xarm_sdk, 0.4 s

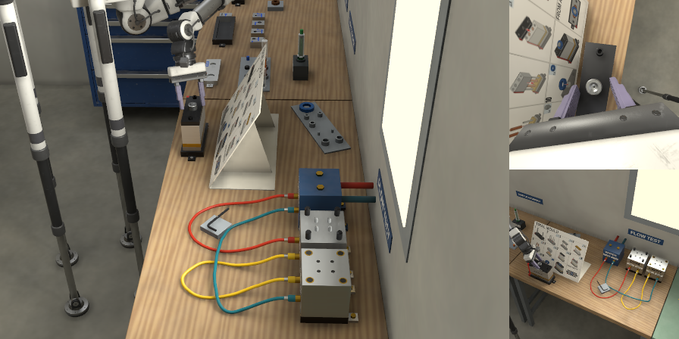R 331 -387 141, -1 -42 -91, -100 1 1, 56. Base. Camera -67 -2181 1230, 25 76 -59, 95 -32 -1
arm.set_servo_cartesian([331.0, -387.4, 141.4, 179.6, -25.0, -90.4])
arm.set_gripper_position(435)
base.move(0.0, 0.0, 0.0)

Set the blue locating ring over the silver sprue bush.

arm.set_gripper_position(539)
base.move(-0.1, -0.2, 0.0)
